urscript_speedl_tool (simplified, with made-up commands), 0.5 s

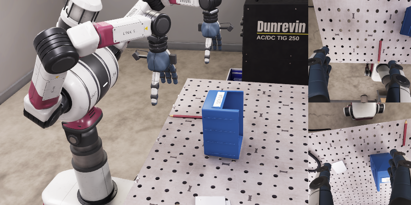R -29 592 1077, 0 100 0, 36 0 93, 126, tips 0 -75 145, 23 74 147, 0 74 147, -23 74 147. L 190 653 1483, 0 100 0, -36 0 -93, 126, tips 0 76 145, 23 -74 147, 0 -74 147, -23 -74 147. Camera 914, -5 51 86, 100 10 0

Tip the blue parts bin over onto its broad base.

right: speedl(in_tool([0.000, 0.000, 0.000, 0.00, 0.00, 0.00]), a=5)
right: rq_move(225)
right: set_thumb([0.000, 0.165, 0.005])
right: set_index([0.000, -0.101, 0.020])
right: set_middle([0.000, -0.101, 0.020])
right: set_ring([0.000, -0.101, 0.020])
left: speedl(in_tool([0.000, 0.000, 0.000, 0.00, 0.00, 0.00]), a=5)
left: rq_move(0)
left: set_thumb([0.000, 0.000, 0.000])
left: set_index([0.000, 0.000, 0.000])
left: set_middle([0.000, 0.000, 0.000])
left: set_ring([0.000, 0.000, 0.000])
